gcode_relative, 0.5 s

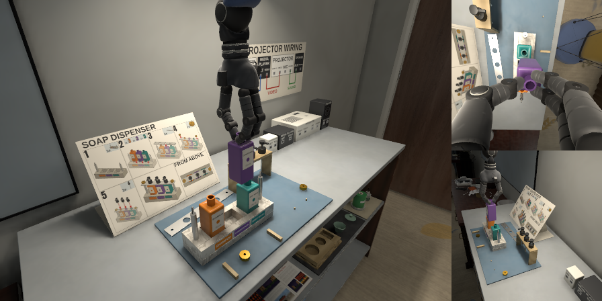R 619 226 1130, -3 -2 -100, -99 -15 4, 8, tips 0 -14 175, 15 16 177, -15 17 177. Base. Camera 165 552 1341, 77 -48 -42, -54 -84 -3

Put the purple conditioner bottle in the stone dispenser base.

G91 G1 X4.7 Y26.3 Z-82.5 A0.1 B0.4 C-0.4 S0.0
